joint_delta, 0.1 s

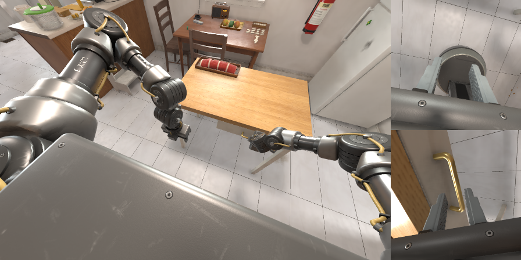R joints 71 18 -123 79 -28 -41 53, 615 -169 792, 58 0 -82, -82 0 -58, 28. L joints 97 28 -120 139 -67 -24 16, 370 202 974, 14 -5 -99, 0 -100 5, 45. Torso joints 839. Base. Camera 115 26 1521, 50 20 -84, 37 -93 0

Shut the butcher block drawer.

R519519519557444492524504 L501500500500500501500500 B500500500
